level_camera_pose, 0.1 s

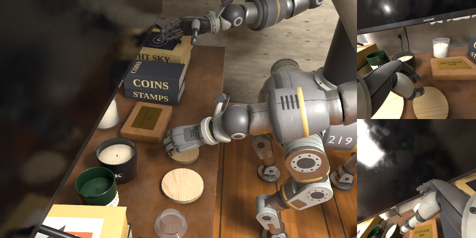R -2 393 884, -48 25 -84, -88 -10 47, 81, tips 13 -10 103, 18 89 104, 3 90 105, -11 90 102, -24 88 86. L -3 578 643, -21 83 51, 97 11 21, 18, tips 13 -25 104, 17 -55 105, 4 -58 105, -11 -57 102, -23 -59 92. Camera 643, 0 62 79, 100 0 0
R499598471452525416412490547081t500500500i500500500m500500500r500500500l500500500 L499645411479583551597511521018t500500500i500500500m500500500r500500500l500500500

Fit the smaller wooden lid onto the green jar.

L503648414483583553598511515042t500515500i500487500m500489500r500489500l500489500
